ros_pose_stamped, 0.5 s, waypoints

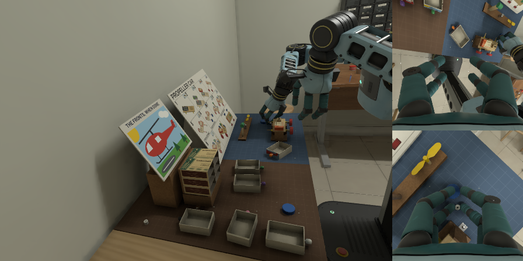R 460 -56 24, 33 -34 -88, -72 -69 -1, 8, tips 19 -12 131, 19 12 131, -19 12 131, -19 -13 131. L 342 283 201, 16 -37 -91, 24 -88 40, 42, tips 19 28 131, 19 -29 131, -19 -29 131, -19 29 131. Base. Camera 405 947 450, 35 -84 -41, -94 -32 -14
right_pose: {position: {x: 0.4602, y: -0.0562, z: 0.0243}, orientation: {x: 0.891, y: -0.382, z: 0.227, w: 0.091}}
right_gripper: {position: 0.0078}
right_thumb: {thumb_x: 0.0185, thumb_y: -0.0117, thumb_z: 0.1314}
right_index: {index_x: 0.0186, index_y: 0.0124, index_z: 0.1313}
right_middle: {middle_x: -0.0186, middle_y: 0.0122, middle_z: 0.1310}
right_ring: {ring_x: -0.0186, ring_y: -0.0126, ring_z: 0.1314}
left_pose: {position: {x: 0.3420, y: 0.2826, z: 0.2006}, orientation: {x: 0.969, y: 0.133, z: 0.057, w: 0.201}}
left_gripper: {position: 0.0418}
left_thumb: {thumb_x: 0.0188, thumb_y: 0.0285, thumb_z: 0.1310}
left_index: {index_x: 0.0186, index_y: -0.0295, index_z: 0.1308}
left_middle: {middle_x: -0.0186, middle_y: -0.0293, middle_z: 0.1310}
left_ring: {ring_x: -0.0186, ring_y: 0.0292, ring_z: 0.1309}
base: {forward: 0.0000, left: 0.0000, turn_left: 0.000}

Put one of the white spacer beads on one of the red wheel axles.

right_pose: {position: {x: 0.4616, y: -0.1041, z: 0.0238}, orientation: {x: 0.951, y: -0.188, z: 0.241, w: 0.047}}
right_ring: {ring_x: -0.0186, ring_y: -0.0124, ring_z: 0.1312}
left_pose: {position: {x: 0.3421, y: 0.2817, z: 0.2010}, orientation: {x: 0.969, y: 0.133, z: 0.057, w: 0.200}}
left_gripper: {position: 0.0421}
left_thumb: {thumb_x: 0.0188, thumb_y: 0.0282, thumb_z: 0.1311}
left_index: {index_x: 0.0186, index_y: -0.0294, index_z: 0.1308}
left_middle: {middle_x: -0.0186, middle_y: -0.0289, middle_z: 0.1309}
left_ring: {ring_x: -0.0186, ring_y: 0.0299, ring_z: 0.1313}
base: {forward: -0.0001, left: 0.0001, turn_left: 0.000}
